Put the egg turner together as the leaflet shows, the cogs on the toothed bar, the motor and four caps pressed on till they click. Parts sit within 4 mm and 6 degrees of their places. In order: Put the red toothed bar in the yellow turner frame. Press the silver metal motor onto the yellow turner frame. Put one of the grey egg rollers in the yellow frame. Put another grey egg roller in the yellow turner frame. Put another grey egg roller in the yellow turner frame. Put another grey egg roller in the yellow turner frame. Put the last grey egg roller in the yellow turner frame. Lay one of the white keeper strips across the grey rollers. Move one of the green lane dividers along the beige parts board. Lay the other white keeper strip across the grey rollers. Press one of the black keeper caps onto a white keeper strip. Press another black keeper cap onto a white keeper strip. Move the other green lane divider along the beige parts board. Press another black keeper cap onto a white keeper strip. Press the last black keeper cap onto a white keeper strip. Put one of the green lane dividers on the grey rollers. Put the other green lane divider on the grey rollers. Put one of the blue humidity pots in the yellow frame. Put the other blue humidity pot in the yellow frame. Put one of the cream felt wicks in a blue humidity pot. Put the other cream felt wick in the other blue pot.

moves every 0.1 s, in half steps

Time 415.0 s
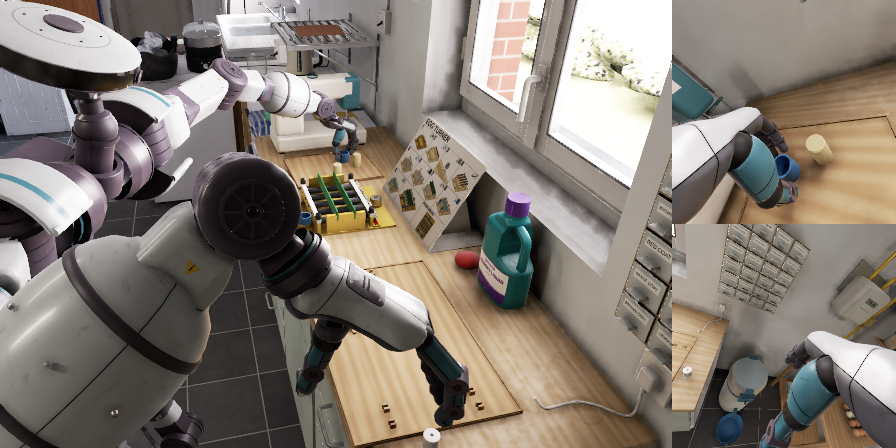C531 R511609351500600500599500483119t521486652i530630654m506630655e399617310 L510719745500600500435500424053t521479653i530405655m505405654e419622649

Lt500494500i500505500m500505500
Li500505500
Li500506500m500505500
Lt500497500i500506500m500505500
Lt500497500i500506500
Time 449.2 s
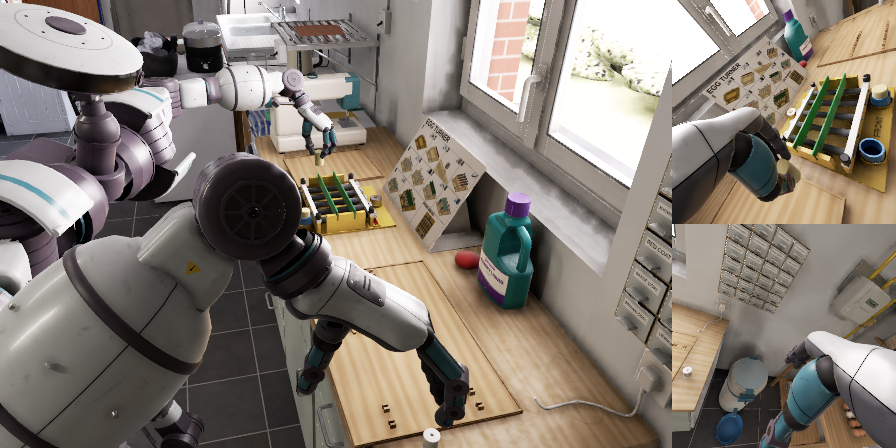C531 R511609351500600500599500483119t521486652i530630654m506630655e399617310 L486695693501600501411501545022t521466653i530424655m506423654e371632648

L466492457499538502500
L468492458497538501500
L471492457496538502500
L472494458498538503500
L476494460499540502500
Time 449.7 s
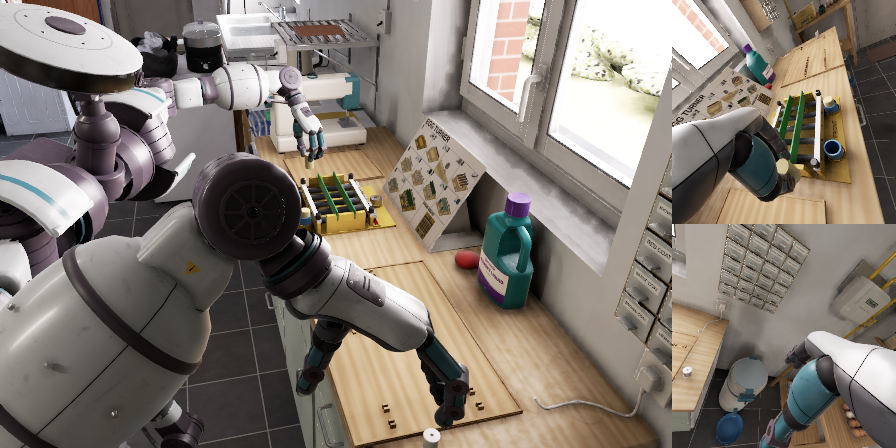C531 R511609351500600500599500483119t521486652i530630654m506630655e399617310 L478693682501600500431500572022t521466653i530424655m506423654e368633648

L477494459497540501500
L478492460497538501500
L478492460499538502500e508502503
L480492461499538502500
L483494460499538502500
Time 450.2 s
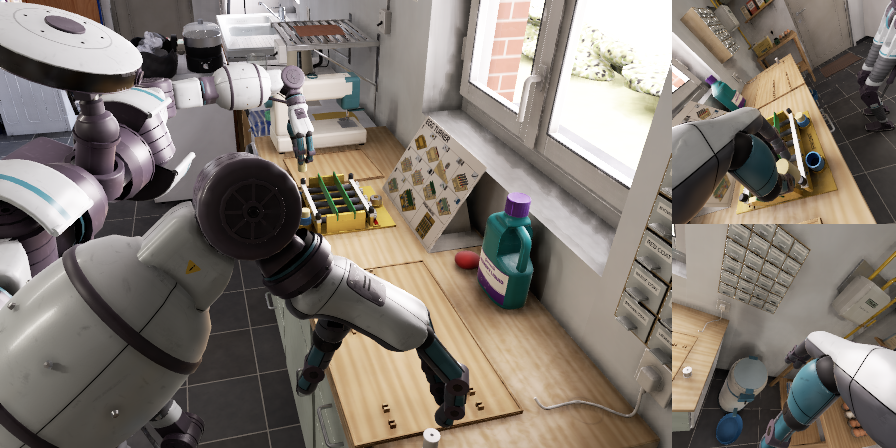C531 R511609351501600500599500483119t521486652i530630654m506630655e399617310 L472690672501600500459500591022t521466653i530424655m506423654e368633648

L483494460498538503500
L483496460498538503500
L484512461499538502500
L485534464499536502500
L489556474499526502500t501492498i500506498m500503499e509506501
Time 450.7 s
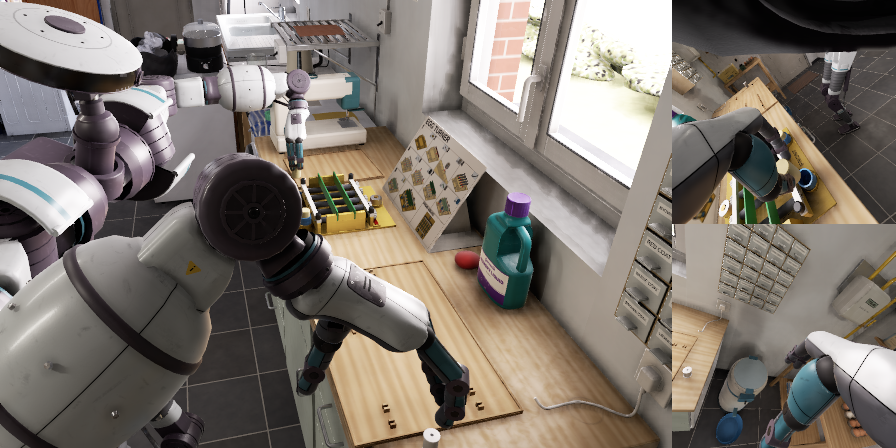C531 R511609351500600500599500483119t521486652i530630654m506630655e399617310 L468692662500600500492500600022t521466653i530424655m506423654e369631648

L494568487499514502500m500502499e507508500
L499558494t501493498i500505498e507510500
L501536498t501492498
L500516500t501491498i500506498m500503499
Lt501493499i500505499m500502500
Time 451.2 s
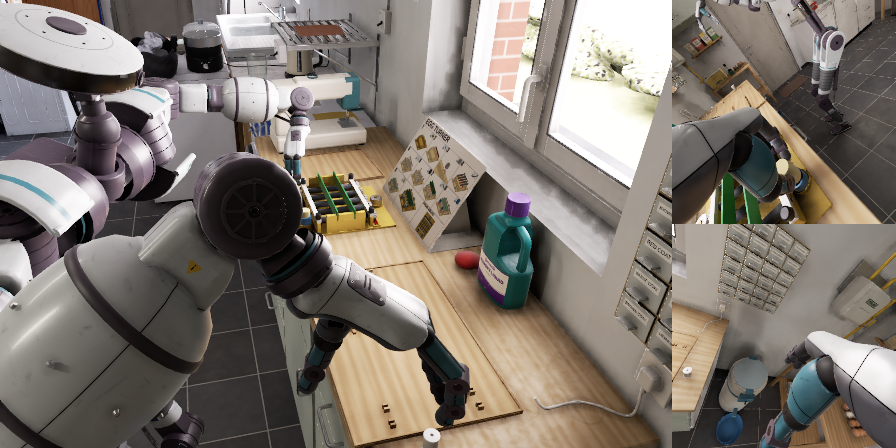C531 R511609351500600500599500483119t521486652i530630654m506630655e400617310 L467704660499600499498501600023t521467653i530424654m506423654e371633648

hold
Lm500502499
hold
hold
hold
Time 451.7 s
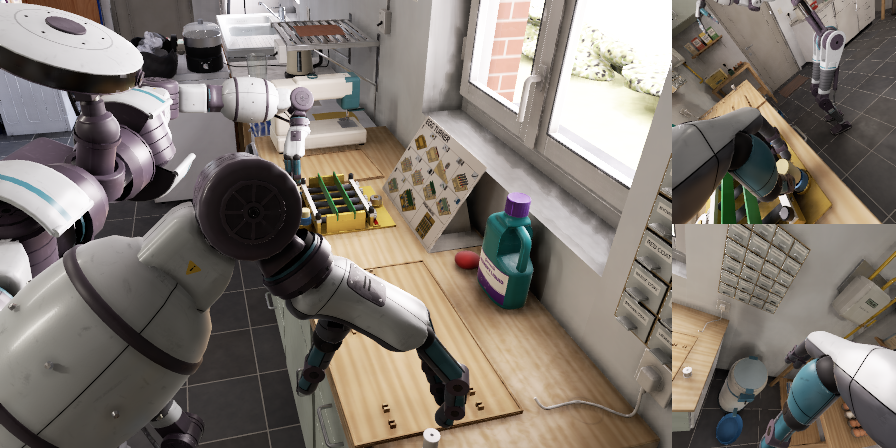C531 R511609351500600500599500483119t521486652i530630654m506630655e399617310 L467704660500600499498501600023t521467653i530424655m506423654e371633648

L501500498
L506502499499500497500
L506506499
L503508499499500497500
L500510500
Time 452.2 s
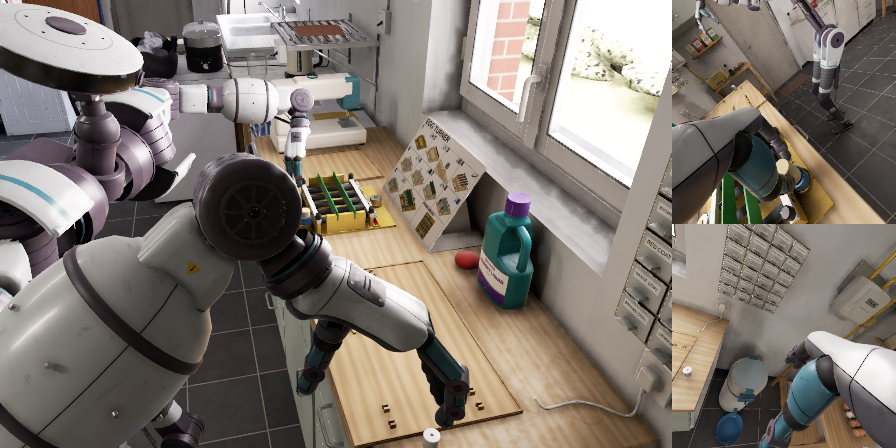C531 R511609351500600500599500483119t521486652i530630654m506630655e399617310 L468706660501600499498501600023t521467653i530424655m506423654e371633648

L500510500
L500510500
L502510501
L500512500
L500512500
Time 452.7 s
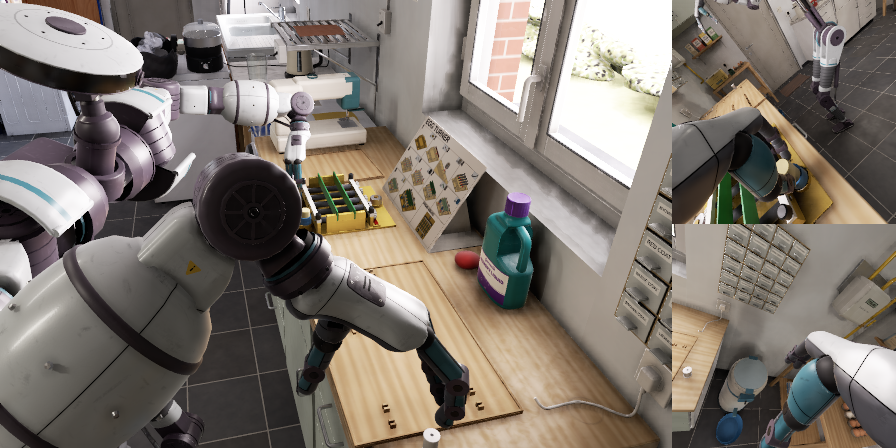C531 R511609351500600500599500483119t521486652i530630654m506630655e399617310 L468708660501600499498501600023t521467653i530424655m506423654e371633648

L500512500
L500510500
L500510500
L500510500
L500510500
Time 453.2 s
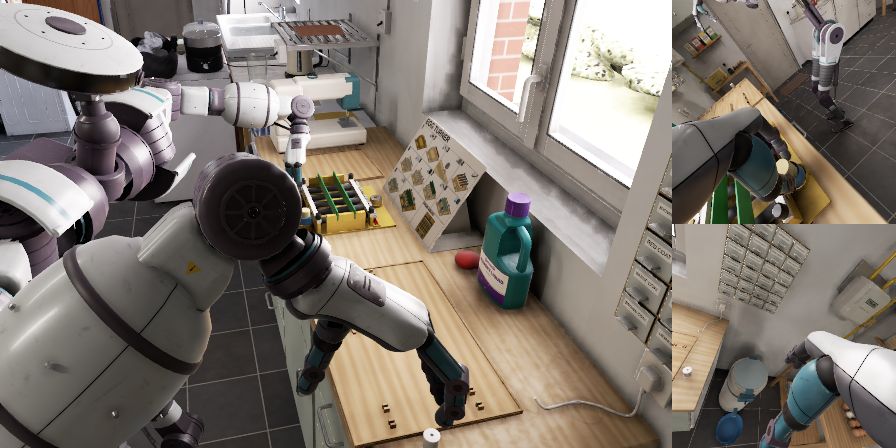C531 R511609351500600500599500483119t521486652i530630654m506630655e400617310 L468711660501600499498501600023t521467653i530424655m506423654e372633648

L500512500
L500512500
L500510500
L500506500
L500506500
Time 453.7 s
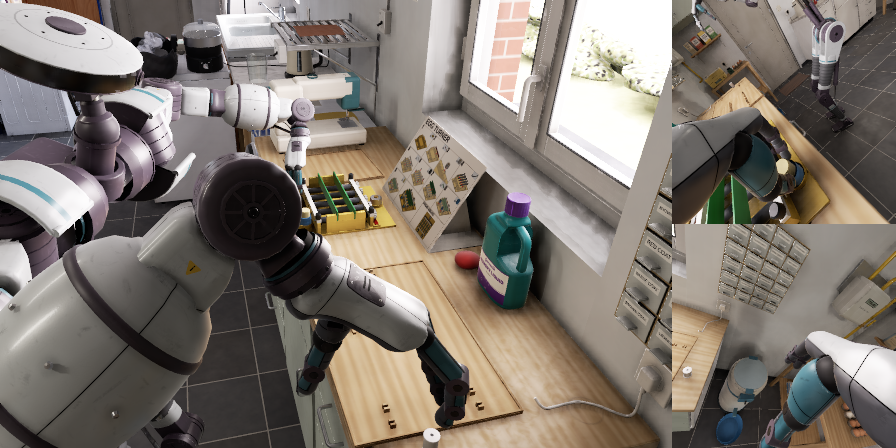C531 R511609351500600500599500483119t521486652i530630654m506630655e399617310 L468713660501600499498501600023t521467653i530424655m506423654e372633649

L499508502
L499500502t501491498i500507498m500503499
hold
hold
hold
hold
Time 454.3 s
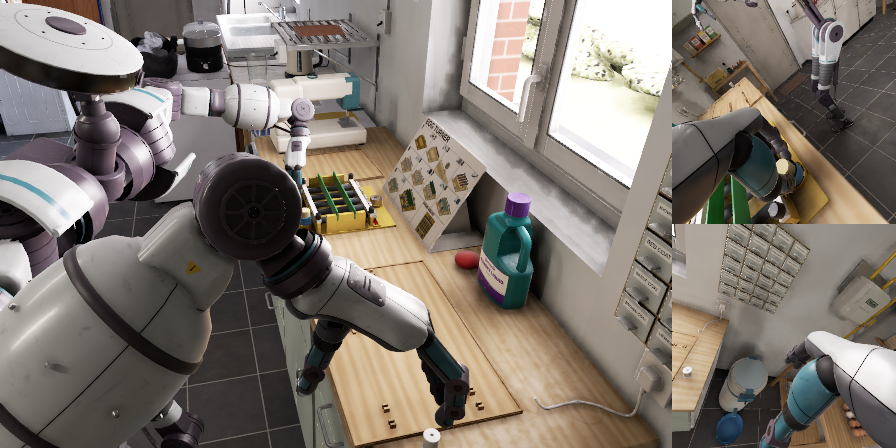C531 R511609351500600500599500483119t521486652i530630654m506630655e400617310 L468713660501600499498501600022t521466653i531424655m505423654e372633649

hold
Lt501494499i499504499m500502500
Lt500499500i500501500m500501500
Lt500501500i500499500m500499500
hold
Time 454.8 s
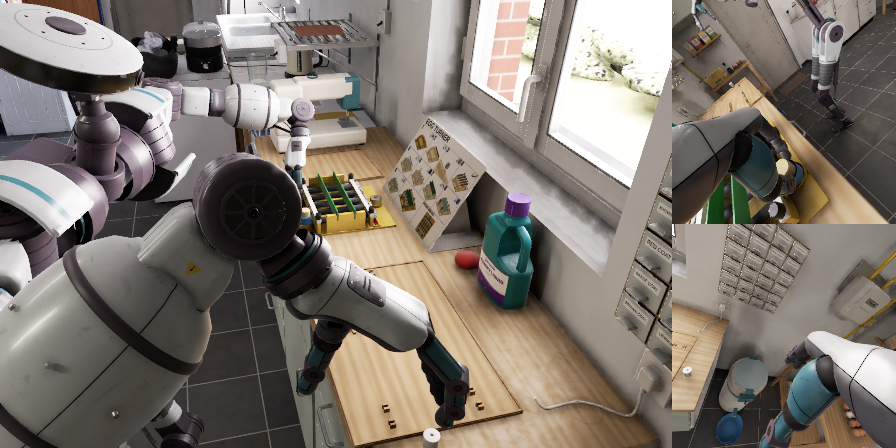C531 R511609351500600500599500483119t521486652i530630654m506630655e399617310 L468713660501600499498501600025t521468653i531423655m505422655e372633649

Lt500501500i500499500m500499500
Lt500501500i500499500m500499500
Lt500504500i500496500m500496500
Lt500505500i500491500m500490500
hold
Lt501501500i499496500m501495500
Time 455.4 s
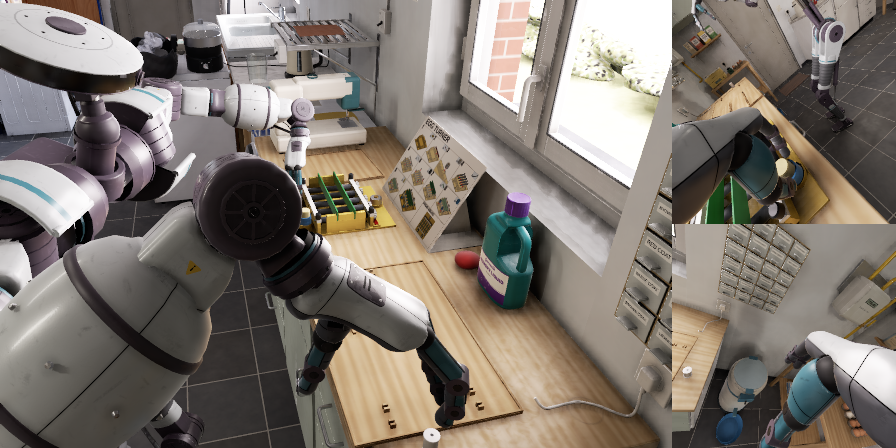C531 R511609351500600500599500483119t521486652i530630654m506630655e400617310 L468713660501600499498501600038t521473653i531415655m505414655e372633649

Lt501498500m501500500
hold
Lt500498500
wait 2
L500488500
L499472502t500501500i500498500m500499500
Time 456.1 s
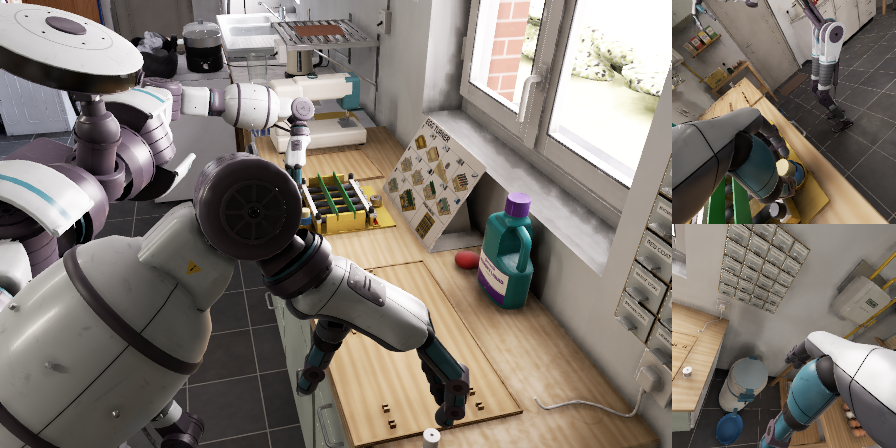C531 R511609351500600500599500483119t521486652i530630654m506630655e400617310 L468712660502600499498501600036t522470653i530414655m506414655e372633648

L498448506500496500500t500505500i500495500m500495500
L497434512500490500500t500508500i500492500m500492500
L495438530499478502500t500511500i500490500m500490500
L494452546499468502500e482504495
L495462556499462502500
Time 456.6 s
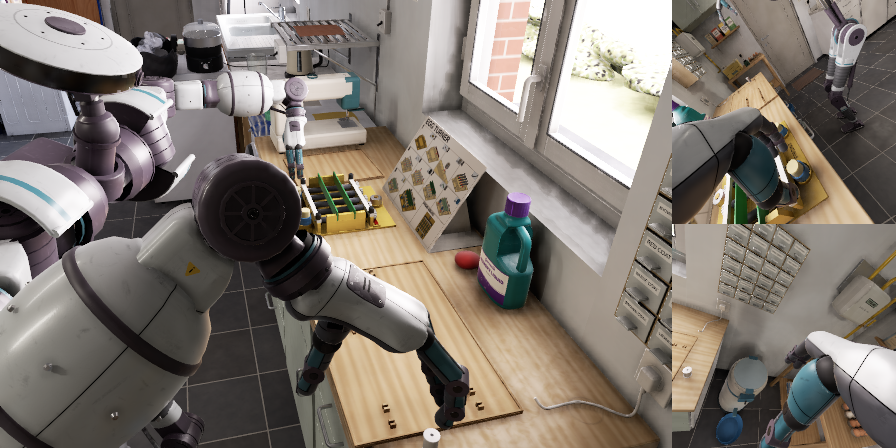C531 R511609351500600500599500483119t521486652i530630654m506630655e399617310 L467697667501600499480501598058t521482653i530403655m506403655e368632648

L495466559500460500500
L494466558502460501500
L493466555502460501500
L494466553500460500500
L493466555500462500500
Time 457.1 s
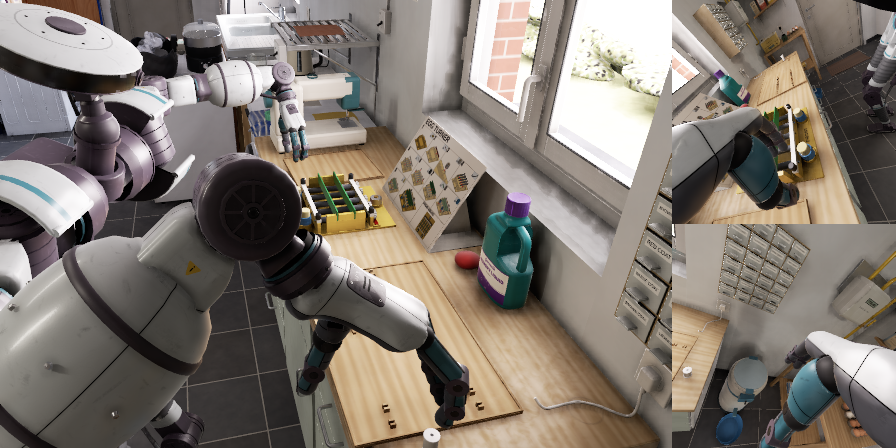C531 R511609351500600500599500483119t521486652i530630654m506630655e399617310 L465689682500600499447501585060t521482653i530402655m506402655e364631647

L494466558502462501500
L494468558502460501500e486500496
L495468556503460499500
L494468553501462498500
L495472549500466500500
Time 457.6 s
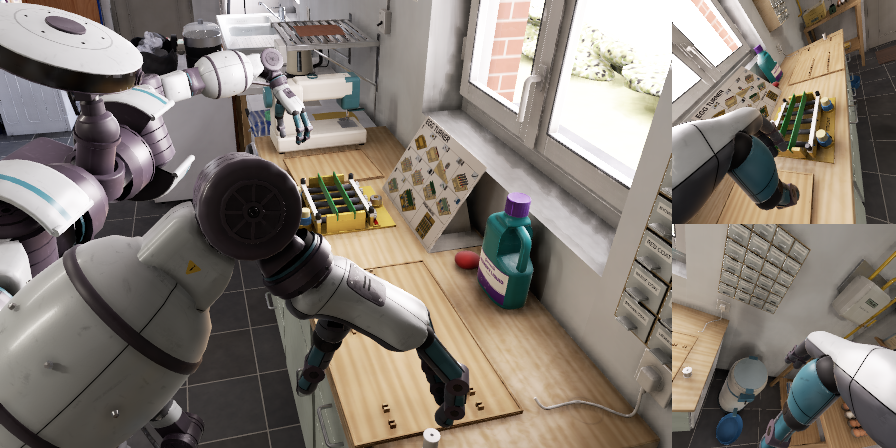C531 R511609351500600500599500483119t521486652i530630654m506630655e399617310 L464680696500600499421501561060t521482653i530402655m506402655e361630646

L495480542502470501500
L496500528502480501500
L499514513503490499500
L500516504
hold
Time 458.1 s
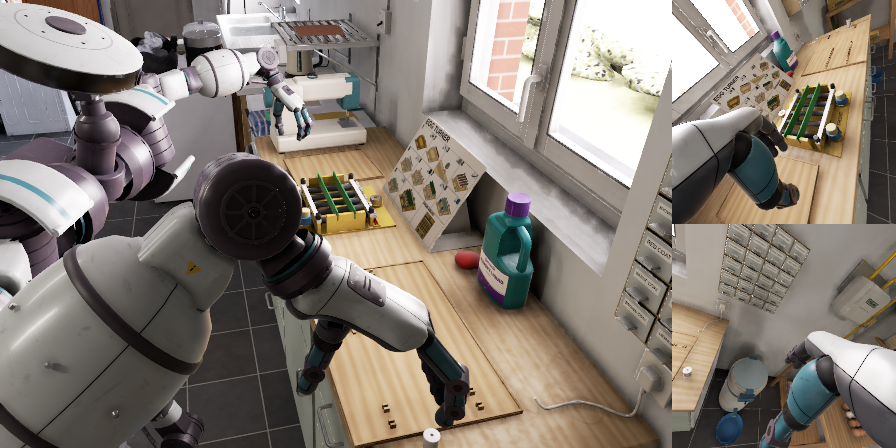C531 R511609351500600500599500483119t521486652i530630654m506630654e399617310 L463681702500600500414500551060t521482653i530402655m506402655e360629646

hold
hold
hold
hold
hold
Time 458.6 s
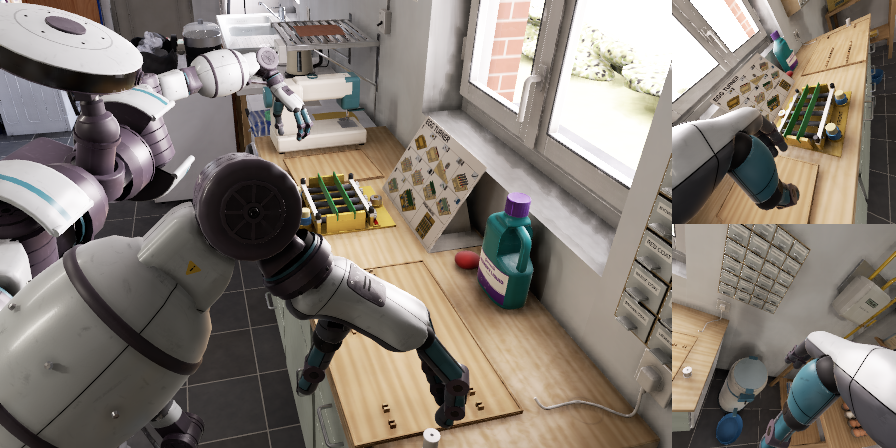C531 R511609351500600500599500483119t521486652i530630654m506630655e399617310 L463681701500600500414500551060t521482653i530402655m506402655e360629646

hold
hold
hold
hold
hold
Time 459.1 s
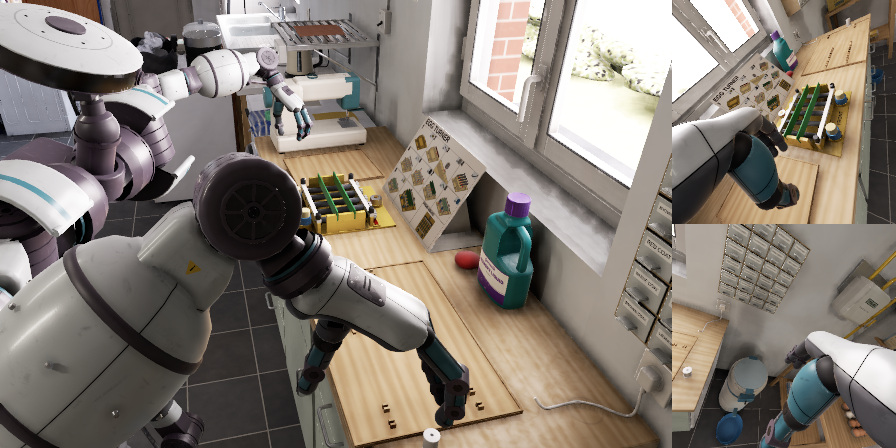C531 R511609351500600500599500483119t521486652i530630654m506630655e399617310 L463681701500600500414500551060t521482653i530402655m506402655e360629646

done
